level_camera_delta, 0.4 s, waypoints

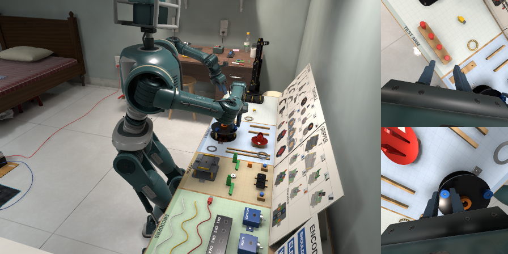R 243 695 1265, 1 100 -1, -89 1 -46, 27. L 203 613 1538, 39 90 18, 42 -1 -91, 43. Base. Camera 1547, 1 49 87, 100 -2 0

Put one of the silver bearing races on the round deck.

R496454468497489492500 L532506406500515501522 B500500500
